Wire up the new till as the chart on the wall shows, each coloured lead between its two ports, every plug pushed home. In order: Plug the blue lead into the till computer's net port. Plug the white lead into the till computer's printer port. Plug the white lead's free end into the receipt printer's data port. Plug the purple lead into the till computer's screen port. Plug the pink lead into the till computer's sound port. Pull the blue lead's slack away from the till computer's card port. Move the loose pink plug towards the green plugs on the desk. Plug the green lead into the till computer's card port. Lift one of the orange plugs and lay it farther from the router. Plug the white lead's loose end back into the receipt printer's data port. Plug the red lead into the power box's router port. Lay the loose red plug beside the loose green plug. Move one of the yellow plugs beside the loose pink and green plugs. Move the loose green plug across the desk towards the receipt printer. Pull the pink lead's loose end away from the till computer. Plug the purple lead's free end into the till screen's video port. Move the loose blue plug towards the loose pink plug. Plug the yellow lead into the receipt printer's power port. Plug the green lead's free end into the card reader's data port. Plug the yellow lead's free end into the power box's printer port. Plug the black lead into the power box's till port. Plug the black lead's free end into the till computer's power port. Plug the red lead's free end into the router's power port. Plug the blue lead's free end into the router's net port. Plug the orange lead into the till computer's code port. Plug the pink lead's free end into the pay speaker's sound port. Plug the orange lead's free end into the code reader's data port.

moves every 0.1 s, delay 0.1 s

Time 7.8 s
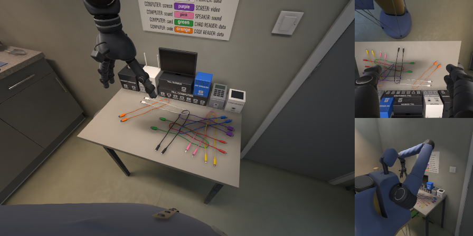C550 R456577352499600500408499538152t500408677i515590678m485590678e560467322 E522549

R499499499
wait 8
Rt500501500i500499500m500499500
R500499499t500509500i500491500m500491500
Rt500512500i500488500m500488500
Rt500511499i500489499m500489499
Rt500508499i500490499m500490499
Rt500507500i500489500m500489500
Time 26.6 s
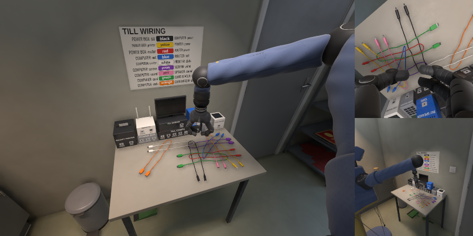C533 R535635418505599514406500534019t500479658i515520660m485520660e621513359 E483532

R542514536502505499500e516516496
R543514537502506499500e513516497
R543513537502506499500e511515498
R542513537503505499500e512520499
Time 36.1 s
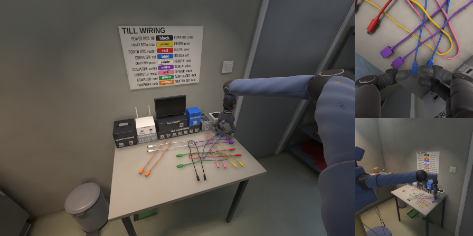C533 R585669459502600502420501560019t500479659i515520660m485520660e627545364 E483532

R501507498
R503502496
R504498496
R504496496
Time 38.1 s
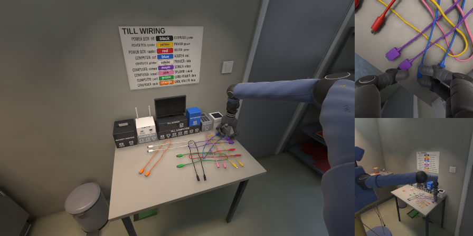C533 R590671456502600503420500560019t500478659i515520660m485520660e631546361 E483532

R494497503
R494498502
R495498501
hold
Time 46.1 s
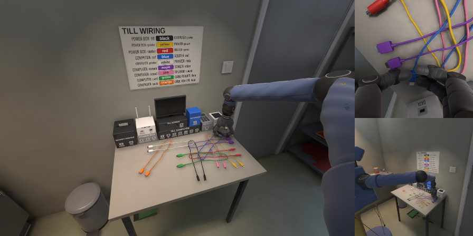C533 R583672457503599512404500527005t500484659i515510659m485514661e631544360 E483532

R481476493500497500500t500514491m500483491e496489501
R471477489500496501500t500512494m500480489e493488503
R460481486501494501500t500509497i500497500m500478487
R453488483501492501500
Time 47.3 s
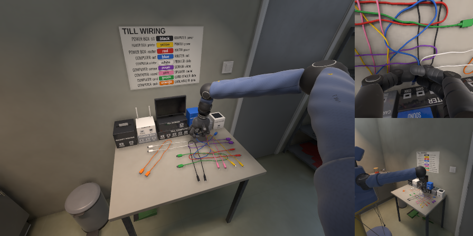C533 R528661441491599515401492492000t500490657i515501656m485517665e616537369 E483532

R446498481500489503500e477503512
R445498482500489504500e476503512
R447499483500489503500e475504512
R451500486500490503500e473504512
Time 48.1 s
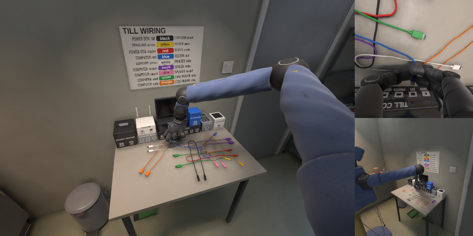C533 R490663433481598511407486465000t500486661i515500656m485514662e595539379 E483532

R494506511
R496503506t500515490m500483490
Rt500519488i500497499m500489498
R500499500501499500500t500515489m500497504
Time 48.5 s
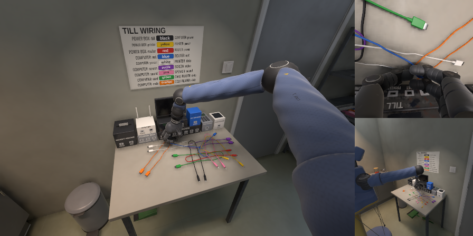C533 R487666437480597511407485465000t500489660i515501656m485500651e593541380 E483532

R500498499i500495498m500496503
Rt500510492i500498499m500498503
Rt500508494i500499500m500500503
Rt500507495i500500501m500501503
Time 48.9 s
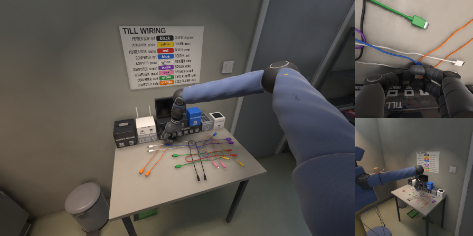C533 R487666437480597512408486464000t500491660i515501657m485500654e593541380 E483532

Ri500500501m500501503
Rt500505496i500501501m500502503
Rt500503497i500503502m500504504
Rt500502498i500503502
Rt500501498i500504502m500505504
Ri500503502
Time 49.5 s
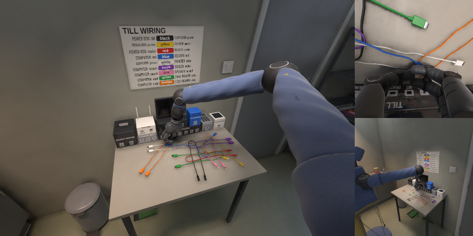C533 R487666437480597512408486464000t500491660i515504658m485503657e593541380 E483532

Ri500502502m500502502
Rt500502499i500500501m500500501
hold
hold
Rt500501499
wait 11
R500496497t500500499i500501500m500501500
R501492494t500495500i500506501m500507501
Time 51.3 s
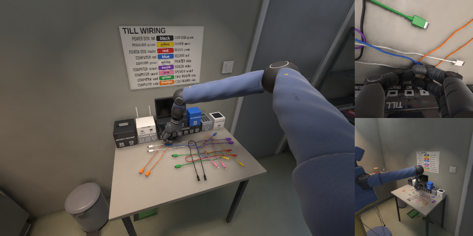C533 R487666437480597512408486464000t500492659i515506660m485506660e593541380 E483532

R501485494501501498500t500489500i500512501m500512501
R500478495503503496500t500488500i500513500m500513500
R497473498504504493500m500509500
R496473502505505492500
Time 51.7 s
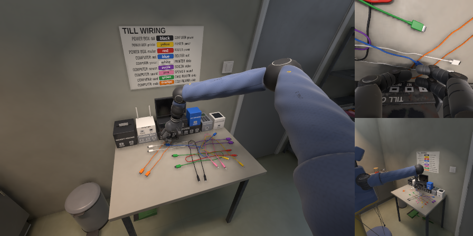C533 R488660435484598515406490467014t500481659i515517660m485517660e592536379 E483532

R496478505504504493500e477482503
R498486503502503495500
R500492501501502497500
hold
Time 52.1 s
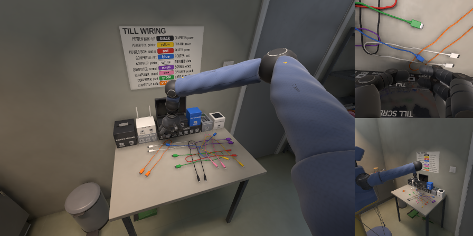C533 R487652437493598520404499472019t500478658i515520660m485520660e586530380 E483532

hold
hold
hold
hold
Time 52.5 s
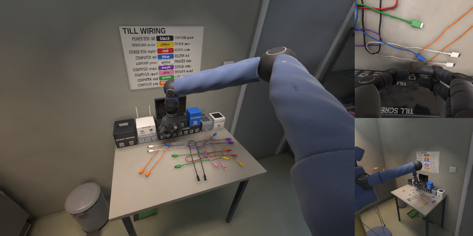C533 R487652437494598520404499472019t500478658i515520660m485520660e585529380 E483532

R499499498500495500500
R498499498500489500500
R498498497500479500500
R497498495500469500500
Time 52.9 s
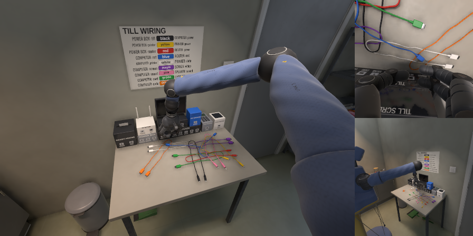C533 R487652437492598519408500461019t500478658i515520660m485520660e587529379 E483532

R497498494501461500500e507496497
R496498494501457500500e505494497
R496498495500458501500e502495498
R496499495500464501500e500497499
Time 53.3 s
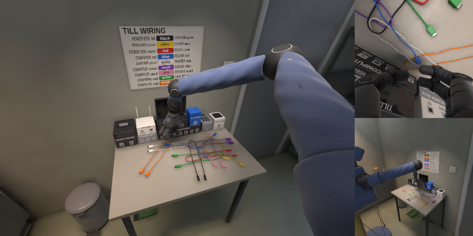C533 R485652435483598513444501417019t500478658i515520660m485520660e589526378 E483532

R496498496500475501500
R497498496500485500500
R498498497500493500500
hold
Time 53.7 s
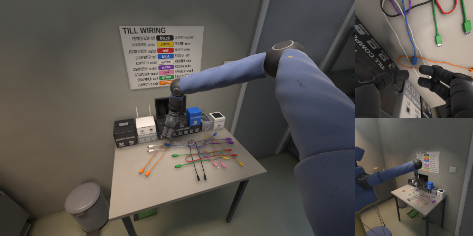C533 R484652434480598506474501404019t500478658i515520660m485520660e588525378 E483532

hold
hold
hold
R499504499501500498500
R499511498502501495500
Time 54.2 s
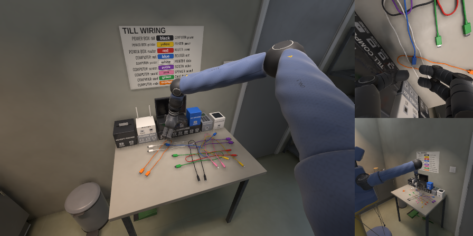C533 R484652434480598506474501403019t500478658i515520660m485520660e588525378 E483532

R498521497503501490500
R498528498505502487500
R498531498505502487500e457507510
R499529498504502489500e463512509
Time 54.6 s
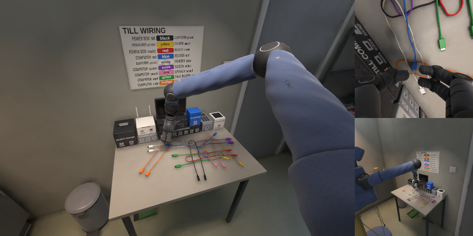C533 R484662433494599511473509404019t500478658i515520660m485520660e574527382 E483532

R500521498e481519507
R501516498e501525505
R501510499497500504500e514525503
R501506500494500508500
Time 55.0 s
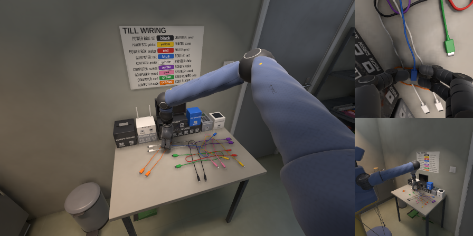C533 R485672433501599513472512405019t500478658i515520660m485520660e572535384 E483532

R501502500493500509500
R499499499494499508500
hold
R499498499499500502500
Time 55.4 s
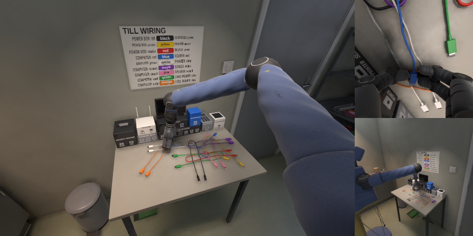C533 R484673433489599504472500404019t500478658i515520660m485520660e579539383 E483532

hold
Rt500505500i500496500m500496500
Rt500506500i500495500m500495500
Rm500495500
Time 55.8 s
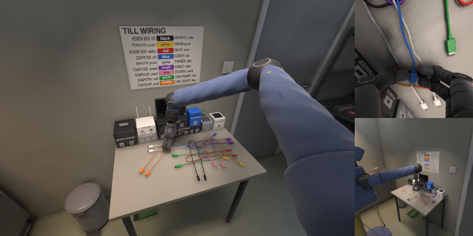C533 R484673433488599503472500404015t500481658i515518660m485518660e580539383 E483532

Rt500504500i500495500m500495500
Rt500498500i500495500m500500499
Ri500495500
Rt500501499i500500499m500498499
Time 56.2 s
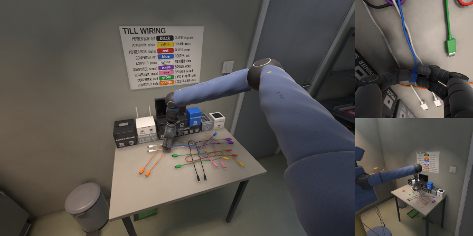C533 R484673433488599503472500404010t500482659i515513660m485516660e580539383 E483532

Rt500504498i500500499m500496499
Rt500506497i500499498m500495498
Rm500495498
Ri500497499
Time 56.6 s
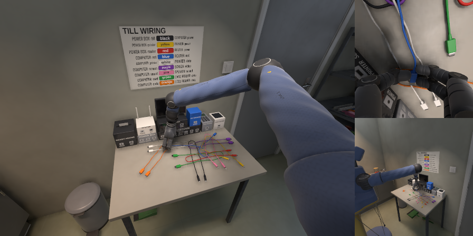C533 R484673433488599503472500404008t500483658i515513659m485515660e580539383 E483532

hold
Rt500505498
hold
hold
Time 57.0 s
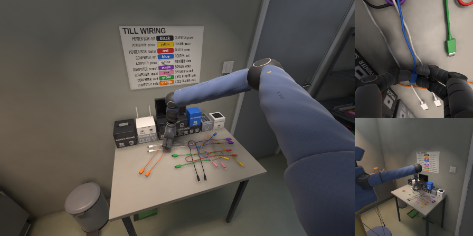C533 R484673433488599503472500404008t500483658i515512659m485515660e580539383 E483532

Rt500504498i500499499
Rt500500499i500502500m500500499
Rt500496500i500507501m500504500
Rt500495500i500507500m500505500
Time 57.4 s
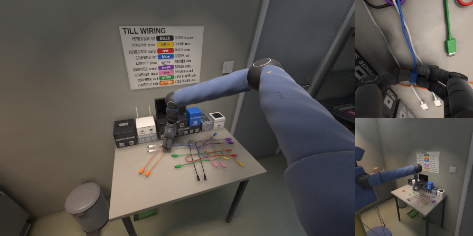C533 R484673433488599503472500404011t500482658i515515660m485516660e580539383 E483532

Rt500495500i500506500m500505500
Ri500503500
Rt500499500m500501500
hold
R500499499
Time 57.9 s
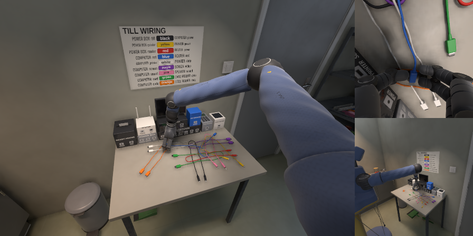C533 R484673433488599503472500404020t500478658i515520660m485521660e580539383 E483532

R500501499
R501501499
hold
hold
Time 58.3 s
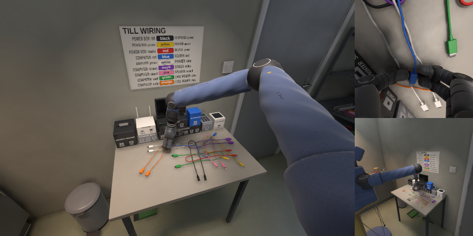C533 R485674433488599503472500404020t500478658i515520660m485521660e580539383 E483532

hold
R499499500
R499499501t500505500i500496500m500496500
Ri500495500m500495500
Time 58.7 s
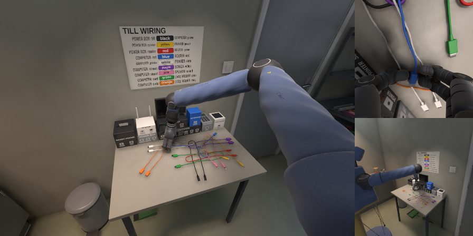C533 R485674434488599503472500404019t500479658i515520660m485520660e580540383 E483532

R500498499t500505500m500495500
Rt500504500i500495500m500495500
Rt500498500i500495500m500501500
Ri500499500m500501500
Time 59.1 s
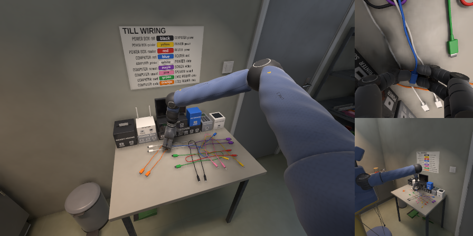C533 R485674434488599503472500404010t500482659i515514660m485516661e580539383 E483532

Rt500501499i500499499m500498499
Rt500505498i500498498m500495498
Rt500506498i500497498m500494498
Rt500505498
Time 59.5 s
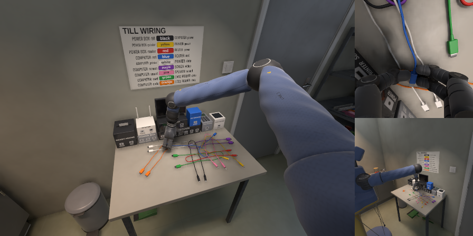C533 R485674434488599503472500404009t500483658i515513659m485515660e580540383 E483532

hold
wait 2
Ri500497499
R499497499t500508496i500494497m500493497
R499495499t500513493i500490495m500489495
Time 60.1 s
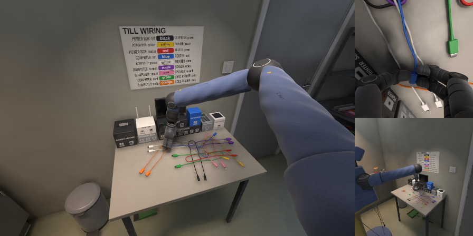C533 R485674434488599503472500404008t500483658i515513659m485515660e580539383 E483532

R500489498500501500500t500514492i500489495m500488494
R501482498500503500500
R502477497500509501500t500514492i500490495m500488494
R504475495498516502500
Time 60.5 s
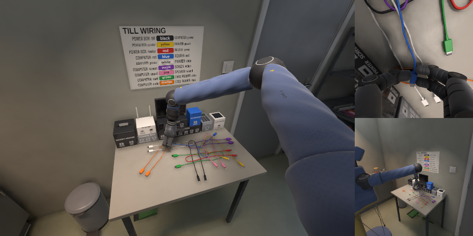C533 R485667433488599504466500406007t500484658i515512659m485514660e583537382 E483532

R506479493497525503500i500490495e516500496
R507485493496533504500e521504495
R507492493496538505500
R507497493497539505500
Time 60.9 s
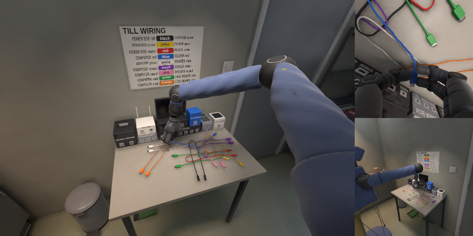C533 R488661431484599506429492430007t500484658i515512659m485514660e592538379 E483532

R505502497498535505500
R501506504499527504500
R498509510500517503500
R495510513500508501500e492510504
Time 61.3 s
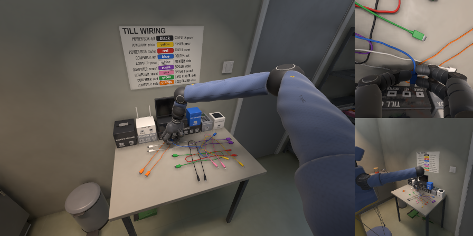C533 R489664433481598511408486464007t500484658i515512659m485514660e597544379 E483532

R495508513e490505504
R496505508
R499502504
hold
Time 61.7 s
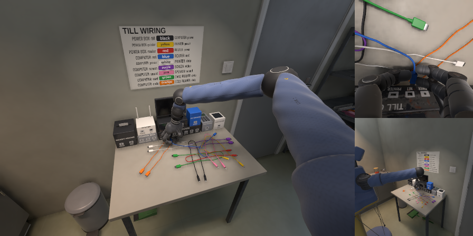C533 R488667437481598511407486466007t500484658i515512659m485514660e594546380 E483532

hold
hold
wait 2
R498499501502501499500
R498499503504501498500
